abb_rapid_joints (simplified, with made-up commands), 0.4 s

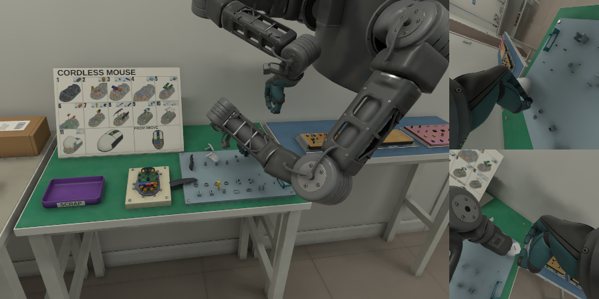R joints 94 4 -106 130 105 -105 -143, 201 -52 213, 0 1 -100, -1 -100 -1, 5, tips 17 33 106, 18 62 108, 6 43 74, -10 40 66. L joints 29 12 -67 97 77 -88 -123, 247 -112 45, -1 -50 -87, 100 -4 1, 0, tips 15 -36 124, 16 -56 126, 7 -44 69, -10 -41 61. Torso joints 422. Base. Camera 530 780 587, -20 -84 -50, -98 20 5
T_ROB_R: MoveAbsJ [93.9,3.6,-105.7,129.8,105.1,-105.1,-142.8], v10, fine, tool0;
T_ROB_R: g_MoveTo 4.7;
T_ROB_R: Set_thumb [17.4,33.0,106.4];
T_ROB_R: Set_index [18.3,62.0,107.9];
T_ROB_R: Set_middle [6.0,43.4,74.2];
T_ROB_R: Set_ring [-9.6,40.4,65.6];
T_ROB_L: MoveAbsJ [29.0,12.1,-67.5,96.6,76.6,-87.8,-122.7], v10, fine, tool0;
T_ROB_L: g_MoveTo 0.0;
T_ROB_L: Set_thumb [15.0,-35.5,124.4];
T_ROB_L: Set_index [16.0,-55.5,126.1];
T_ROB_L: Set_middle [6.6,-43.5,68.9];
T_ROB_L: Set_ring [-9.9,-41.5,60.7];
Set_torso [422.1];
Set_base [0.0,0.0,0.0];

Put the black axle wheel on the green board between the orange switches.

T_ROB_R: g_MoveTo 4.8;
T_ROB_R: Set_thumb [17.4,32.5,106.3];
T_ROB_R: Set_index [18.3,61.9,107.8];
T_ROB_R: Set_middle [5.8,43.5,73.8];
T_ROB_R: Set_ring [-9.6,40.4,64.8];
T_ROB_L: MoveAbsJ [30.8,12.0,-65.9,101.3,78.4,-90.7,-117.7], v150, fine, tool0;
T_ROB_L: g_MoveTo 0.6;
T_ROB_L: Set_thumb [15.8,-41.6,122.8];
T_ROB_L: Set_index [16.8,-49.6,124.3];
T_ROB_L: Set_middle [6.6,-43.5,68.7];
T_ROB_L: Set_ring [-9.9,-41.5,60.6];
Set_base [0.3,0.0,0.0];
